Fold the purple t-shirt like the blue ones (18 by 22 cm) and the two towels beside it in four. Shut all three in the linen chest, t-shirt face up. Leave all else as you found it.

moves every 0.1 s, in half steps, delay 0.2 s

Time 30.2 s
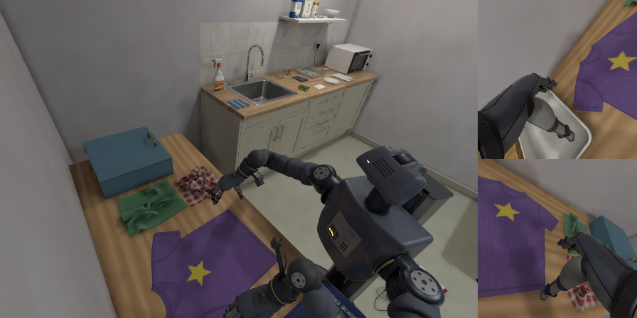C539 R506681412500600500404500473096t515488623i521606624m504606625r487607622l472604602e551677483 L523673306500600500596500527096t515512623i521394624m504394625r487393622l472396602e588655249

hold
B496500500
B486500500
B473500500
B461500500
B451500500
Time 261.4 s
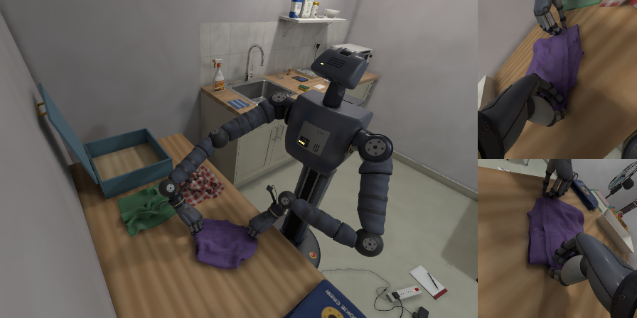C539 R472714399505600497587495451012t515532624i521560625m504559625r488559622l472563609e491641467 L539716397499600500592501539014t515468624i521438625m504440625r488440622l473437609e629667360

Rt500503500i500495500m500495500r500494500l501495500 Lt500496500i500504500m500504501r500506500l500505500
Rt500504500i500494500r500494500l500495500 Lt499496500i500504500r500506499
Ri500494499m500495500r500494500l500495500 Lt499495500i500504500m500504501r500506499l500505500
Rt500504500i500494499m500495500l500495500 Lt500495500i500504500m500504500l500505500
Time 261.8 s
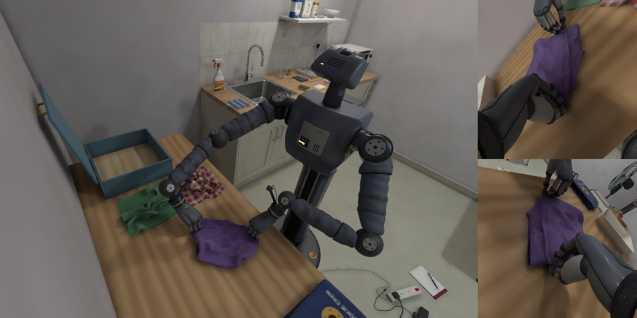C539 R472714399505600497587495451004t515535624i521555626m504554625r487552622l473556609e491641467 L539716397499600500592501539004t515463624i521443625m504445625r488448622l472443609e629667360

Rt500505500i500494499m500495500l500495500 Lt500495500i500505500m500505500l500505500
Rt500506500m500496500 Lt500494500i500505500m500505501l500505500
Rt500507499 Lt500493499i500506499m500504500
Rt502520493i499489496m500495497 Li500504499m500501500
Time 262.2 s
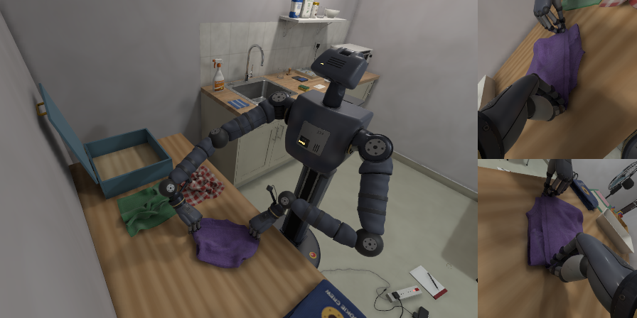C539 R472714399505600497587495451000t515536626i521551626m504549626r488547622l472550609e491641467 L539716397499600500592501539000t515461626i521447626m504450625r488453621l472449609e629667360

Rt504536483i497480491m501491495 Lt502478492i499512495m501505497
Rt507547472i496473486m501488493 Lt505462482i498521491m501509495
Lt507453471i497527486m501513492
Rt507543473 Lm501512493
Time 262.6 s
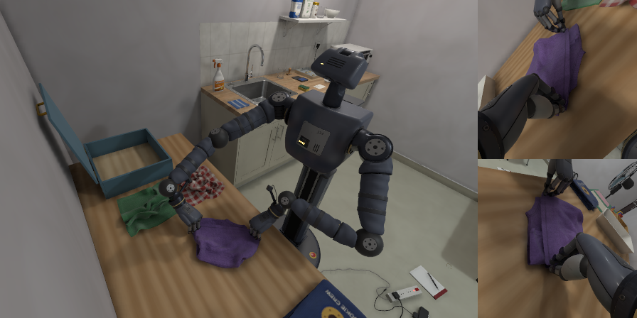C539 R472714399505600497587495451000t515537625i522550626m505546625r488547622l472549609e491641467 L539716397499600500592501539000t514460626i522447626m504451625r488453621l472451609e629667360

Lt508459474
Rt507538475m501489493
Rt508536477 Lt508462475
Rt508536477
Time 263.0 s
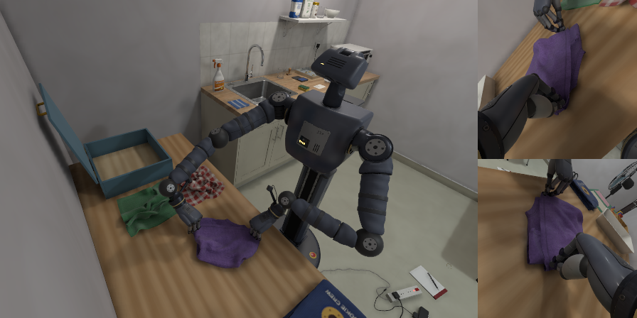C539 R472714399505600497587495451000t513547622i521545624m504547625r488547622l472549609e491641467 L540716397500600500592500539000t513451623i522448626m504452625r488453621l472451609e629667360

L502502499
R499492498m502488493 L500496497
R499484498 L500488494
R497476497 L502476493t508464476e497486487
R499470496 L502466493
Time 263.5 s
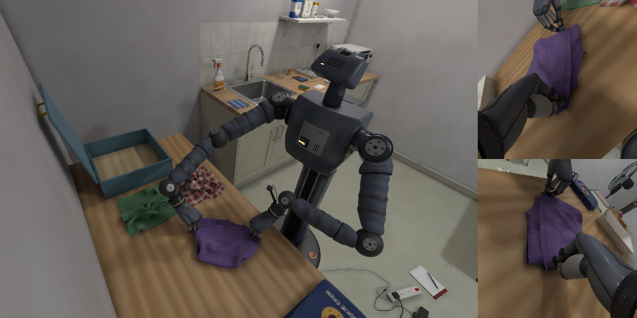C539 R472712399505600497587495451000t513547622i521545624m503547625r488547622l472549609e490640468 L540715396500600500592500539000t513450622i522449626m504451625r488453621l472451609e629667359

R498466494 L500464494
R496466495500498500500t502494502i500504502m500502501r500502500l500501500 L500464494
R495468497t501494502i501506502m500504501r500504500l500504500 L502466493
R496468495t501494501i501505502m500504501r500503500 L501466492
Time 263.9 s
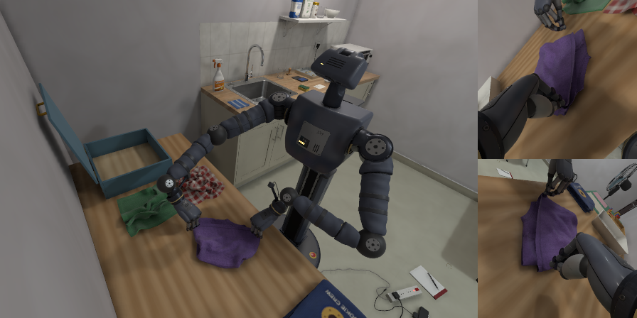C539 R471706398505600497587495451000t513547622i521545624m503547625r488547622l472549609e489638469 L540708395500600500592500539000t513450622i522449626m504451625r488453621l472451609e629664357

R497472497t501504498i500498500m500501500 L500470494
R499476498t501506497i500496499m500499499 L502474496
R499482498t500500499i500499500m499501500 L502480496
R499486498 L500486497
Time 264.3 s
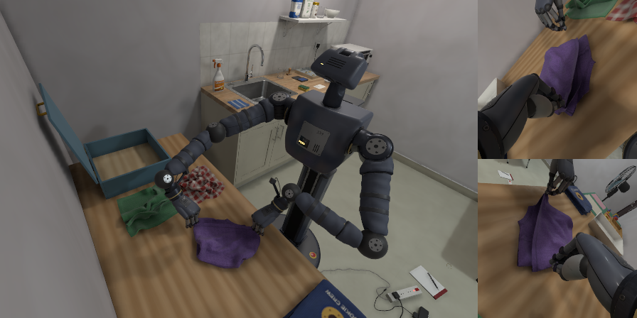C539 R470699397505600497587495452000t513545622i523550626m503550626r488551622l472553609e487635469 L540700394500600500592500539000t513449622i522449626m504451625r488453621l472451609e628661355

R499494498
hold
L500500500
hold
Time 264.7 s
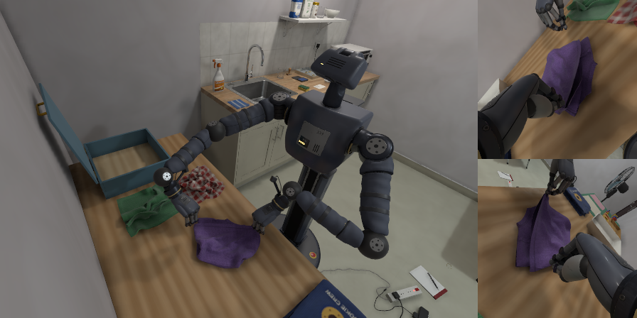C539 R470697397505600497587495452000t513544622i523550625m502551625r488551622l472553609e487634469 L540699393500600500592500539000t513449622i522449626m504451625r488453621l472451609e628661354

Rm501500500
Rm501499500
R503500500
hold
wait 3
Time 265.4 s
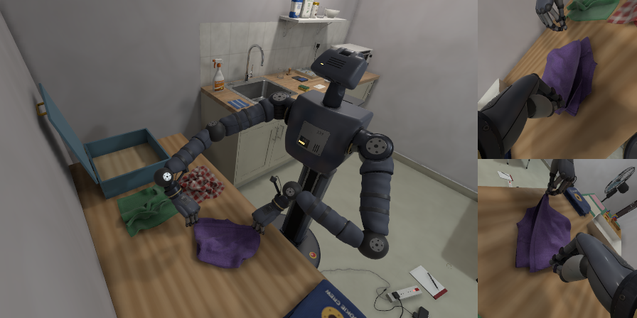C539 R470697397505600497587495452000t513543622i523549625m503550625r488551622l472553609e487634470 L540699393500600500592500539000t513449622i522449626m504451625r488453621l472451609e628661354

hold
Rm500499499
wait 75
R501506504500508500500i501501500e493496517
R501512510500514500500t500496501i501505502m500503500r500504500l500503500
R499518514499522498500t500489501i501512502m499509501r500511500l501507500
R500524516499528498500t500484501i501517501m500513500l501510500
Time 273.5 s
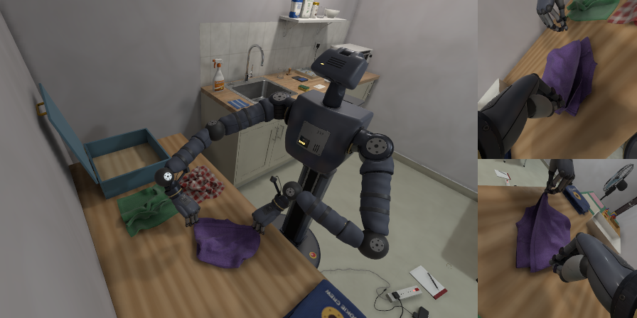C539 R470698397504600497585495448000t513543622i523549625m503550625r488551622l472553609e486634471 L540699393500600500592500539000t513449622i522449626m504451625r488453621l472451609e628661354

R502528514499530498500i500516501m501512500r500512500l500509500
R502530511497530500500t501492501i500512500l500508500
R501530507499526498500t501497501i499504499l500506500
R500530503499518498500
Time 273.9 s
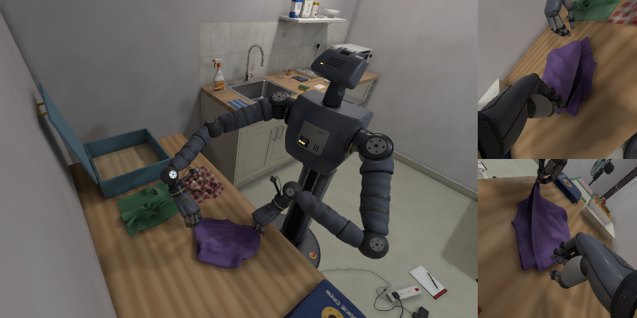C539 R470704400505600496573494432021t513528623i523565627m503564625r488563622l473564609e484636481 L540699393500600500592500539000t513449622i522449626m504451625r488453621l472451609e628661354

R501528502500510500500i499498499
R500526500t501501500
R500520500i499499499
R500512500t501501500
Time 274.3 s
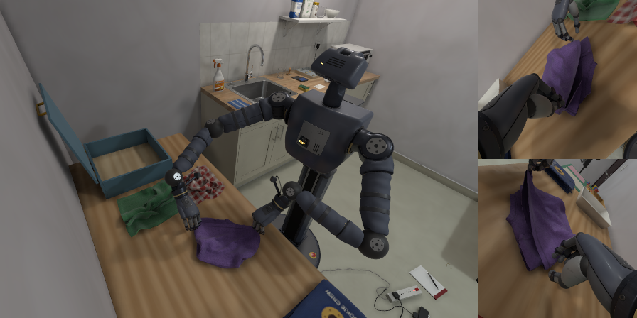C539 R470711401505600495564493423024t514527624i522566626m504565626r487566622l473568609e485641486 L540699393500600500592500539000t513449622i522449626m504451625r488453621l472451609e628661354

hold
hold
R500500500
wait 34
R502508499
R502514499
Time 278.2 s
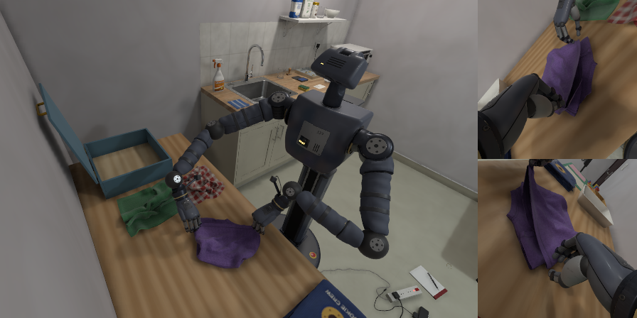C539 R470713401504600495564493424023t514528624i521565625m504565626r487566622l473568609e485642485 L540699393500600500592500539000t513449622i522449626m504451625r488453621l472451609e628661354

R502518499
R502516499
R503510500
Ri499501500
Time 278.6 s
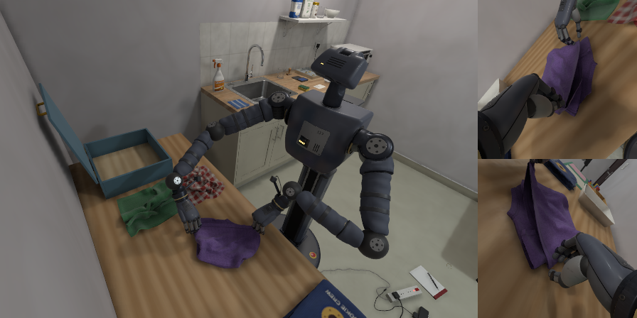C539 R471716401505600495564493424022t514528624i521565625m504565625r487566622l473568609e486644484 L540699393500600500592500539000t513449622i522449626m504451625r488453621l472451609e628661354

Rm500501500
hold
Ri500501501
Rt501504500i500497501m500495500r500495500l500495500
hold
R500504500t500504500i500495500m500495500r500494500l500495500
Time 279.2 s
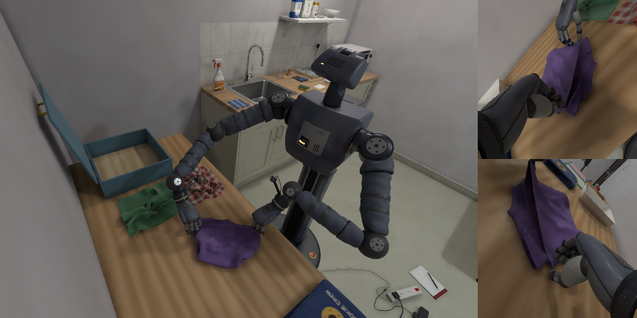C539 R471716401505600495564493424023t514528624i521565625m504566625r487566622l473568609e486644484 L540699393500600500592500539000t513449622i522449626m504451625r488453621l472451609e628661354

Rt500503501i500493500m500495500r500494500l500495500
Rt500503500m500495500r500494500l500495500
Rt500504500i500493499m500495500r500494500l500495500
Rt500505500i500492499m500495500r500494500l500495500
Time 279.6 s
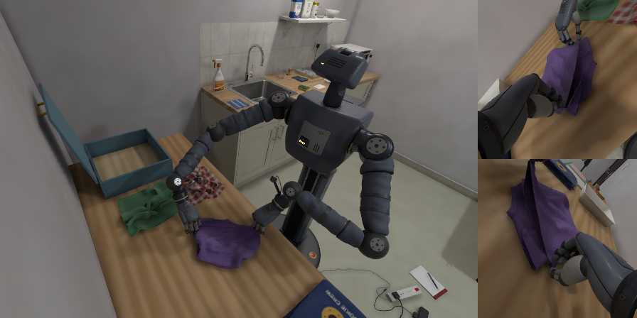C539 R471716401505600494564493424012t515532625i521560626m504559625r487559622l472561609e486644484 L540699393500600500592500539000t513449622i522449626m504451625r488453621l472451609e628661354

R498506504t500505500i500493499m500495500r500494500l500495500
Rt500505500i500494500m500495500r500494500l500495500
Rt500505500i500494499m500494500r500495500l500495500
Rt500506500i500493499m500494500l500495500
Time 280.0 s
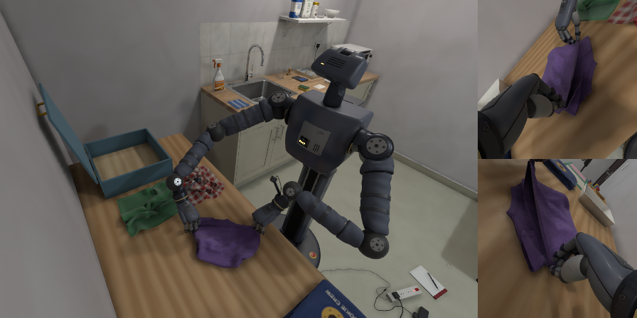C539 R471716401505600494564493424001t515537625i521554626m504553626r487551622l472555609e486644484 L540699393500600500592500539000t513449622i522449626m504451625r488453621l472451609e628661354

Rt500507500i500497499
Rt500508499
R501504502t501516494i499490496m501496497
Rt504532485i498481492m501492495
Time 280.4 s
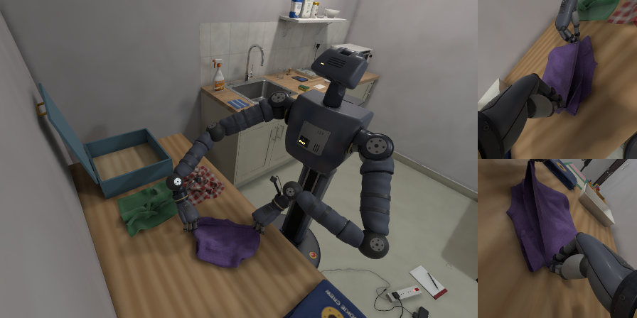C539 R471716401505600494564493424000t515539626i521552626m504547626r487547622l472550609e486644484 L540699393500600500592500539000t513449622i522449626m504451625r488453621l472451609e628661354

Rt507545472i497474486m501488492
Rt507545472i497475487
Rt507542473
hold
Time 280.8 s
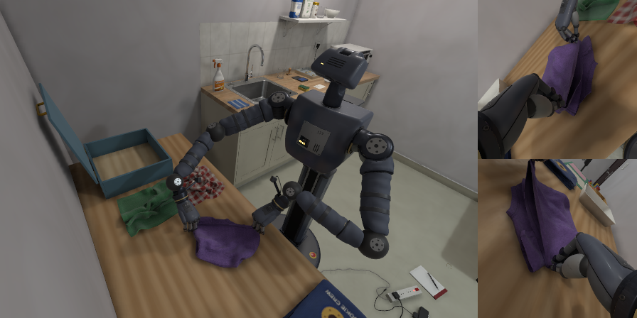C539 R471716401505600495564493424000t514544624i521549625m504546625r487547622l472549609e486644484 L540699393500600500592500539000t513449622i522449626m504451625r488453621l472451609e628661354

hold
R500496500
R500488497501498502500e494486500
R502476496501496502500e490480498
R502466493501496502500
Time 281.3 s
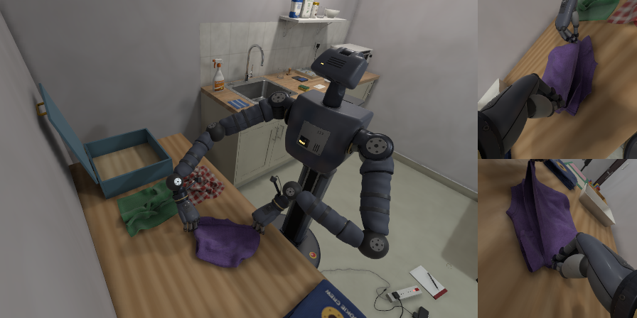C539 R471716401504600495564493424000t514545624i522550625m505546625r487547622l472549609e486643484 L540699393500600500592500539000t513449622i522449626m504451625r488453621l472451609e628661354

R503462492501494502500
R502464493
R502464493500496500500
R502464493501494502500
